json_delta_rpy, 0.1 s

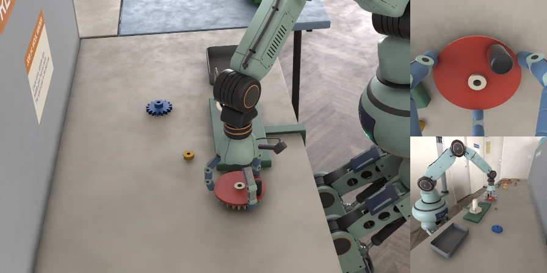R 413 364 33, 0 0 -100, 66 75 0, 109, tips 0 -65 148, 54 30 147, -54 30 147. Base. Camera 505 1533 1004, -2 -82 -58, -100 5 -5

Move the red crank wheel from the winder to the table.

{"arm": {"position": {"x": 0.0, "y": 0.0, "z": -3.0}, "grip": 0.66, "thumb": {"thumb_x": 0.0, "thumb_y": -4.3, "thumb_z": 0.0}, "index": {"index_x": 7.4, "index_y": 3.6, "index_z": 0.0}, "middle": {"middle_x": -7.1, "middle_y": 3.8, "middle_z": 0.1}}}
